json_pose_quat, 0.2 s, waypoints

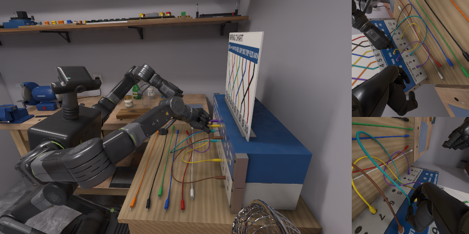R 684 -18 143, 81 -7 -59, -2 99 -15, 1, tips 15 35 106, 18 57 109, 6 45 63, -11 43 55, -22 42 50. L 542 228 195, 56 61 -56, -55 78 30, 12, tips 17 -28 106, 17 -66 108, 7 -44 74, -10 -40 66, -21 -39 60. Base. Camera 612 -694 513, -9 91 -41, 100 8 -4
{"right": {"position": [0.684, -0.018, 0.143], "rotation": [0.451, -0.045, 0.889, -0.064], "gripper": 0.001, "thumb": [0.015, 0.035, 0.106], "index": [0.018, 0.057, 0.109], "middle": [0.006, 0.045, 0.063], "ring": [-0.011, 0.043, 0.055], "little": [-0.022, 0.042, 0.050]}, "left": {"position": [0.542, 0.228, 0.195], "rotation": [0.387, -0.200, 0.861, 0.264], "gripper": 0.012, "thumb": [0.017, -0.028, 0.106], "index": [0.017, -0.066, 0.108], "middle": [0.007, -0.044, 0.074], "ring": [-0.010, -0.040, 0.066], "little": [-0.021, -0.039, 0.060]}, "base": [0.000, 0.000, 0.000]}

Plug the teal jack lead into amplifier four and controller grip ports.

{"right": {"position": [0.687, -0.018, 0.143], "rotation": [0.445, -0.046, 0.892, -0.065], "gripper": 0.000, "thumb": [0.017, 0.043, 0.102], "index": [0.020, 0.048, 0.103], "middle": [0.007, 0.045, 0.063], "little": [-0.021, 0.042, 0.050]}, "left": {"position": [0.542, 0.229, 0.195], "thumb": [0.017, -0.027, 0.106], "index": [0.018, -0.066, 0.107]}}
